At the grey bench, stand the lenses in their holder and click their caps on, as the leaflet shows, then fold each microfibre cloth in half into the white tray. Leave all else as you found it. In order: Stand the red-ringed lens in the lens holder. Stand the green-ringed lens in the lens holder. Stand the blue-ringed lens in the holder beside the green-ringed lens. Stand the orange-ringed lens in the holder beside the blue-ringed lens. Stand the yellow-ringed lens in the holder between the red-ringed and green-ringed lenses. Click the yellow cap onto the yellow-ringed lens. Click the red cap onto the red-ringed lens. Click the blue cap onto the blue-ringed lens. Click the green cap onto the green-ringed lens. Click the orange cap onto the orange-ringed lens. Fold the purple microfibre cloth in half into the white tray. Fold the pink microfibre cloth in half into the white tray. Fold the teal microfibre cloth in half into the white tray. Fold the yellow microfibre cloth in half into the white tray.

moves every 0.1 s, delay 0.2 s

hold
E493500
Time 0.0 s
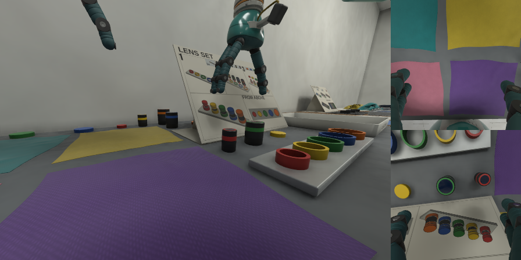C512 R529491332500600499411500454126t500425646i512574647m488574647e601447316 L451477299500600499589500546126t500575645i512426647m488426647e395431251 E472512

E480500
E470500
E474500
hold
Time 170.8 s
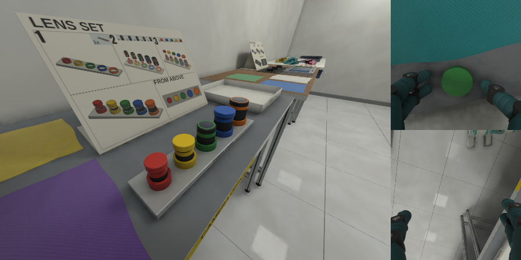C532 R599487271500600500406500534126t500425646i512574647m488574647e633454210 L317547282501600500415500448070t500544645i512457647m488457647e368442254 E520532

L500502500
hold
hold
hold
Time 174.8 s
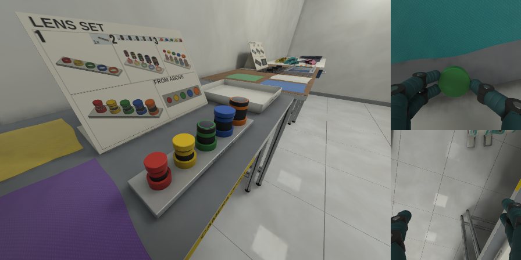C532 R599487271500600500406500534126t500425646i512574647m488574647e633454210 L317538282500600500415500447040t500528645i512470646m488471646e369435249 E520532

L502483500
L506477503
L512474509500501500500
L520477518500502500500
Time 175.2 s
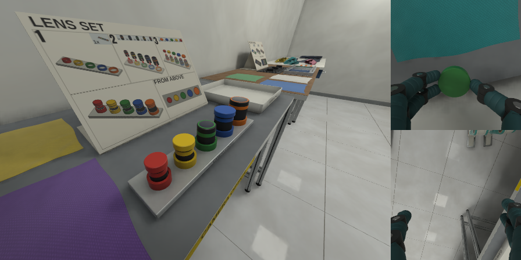C532 R599486271500600500406500534126t500425646i512574647m488574647e633454210 L318533282500600500415500447040t500528645i512470646m488471646e369433247 E520532

L528482525500503499500
L532485528500504499500
L533486527500504500500
L534486526500505500500
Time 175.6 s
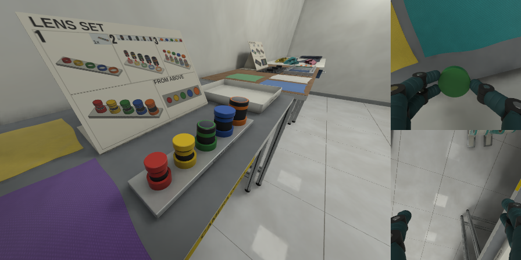C532 R599487271500600500406500534126t500425646i512574647m488574647e633454210 L330523292500600500413500451040t500528645i512470646m488471646e372426244 E520532

L535486524500506500500e503494499
L536485522500507500500e503495498
L537484521500507499500e503495499
L537485520500507499500e503496501
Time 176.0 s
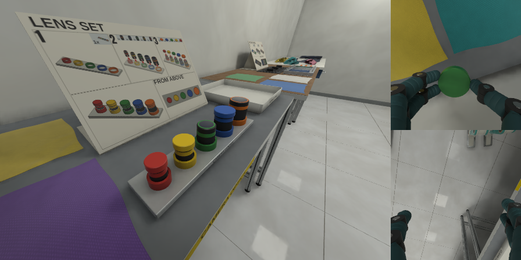C532 R599486271500600500406500534126t500425646i512574647m488574647e633454210 L343518302500600500409500458040t500528645i512470646m488471646e374423244 E520532

L537485519500507500500e502497502
L538485515500508500500
L539484510500509499500
L540485501500510499500
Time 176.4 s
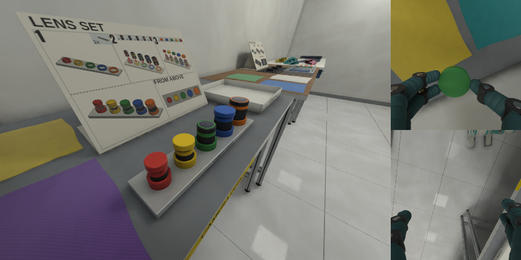C532 R599486271500600500406500534126t500425646i512574647m488574647e633454210 L360511310500600500405500468040t500528645i512470646m488471646e375421244 E520532

L541486494500511500500
L541486489500512500500
L540486486500511499500e504493485
L540487485500511499500e503495486
